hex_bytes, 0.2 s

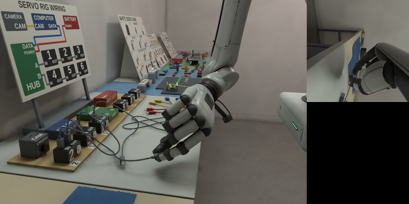R 18 285 582, -80 57 -19, 13 -14 -98, 0, tips 29 52 177, 32 84 178, 8 53 98, -14 52 85, -30 52 79. Base. Camera 344, 0 28 96, 100 -1 0

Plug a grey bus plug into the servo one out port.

82478F79C6F582870FFFF800800800800800800800800800800800800800800800800800800
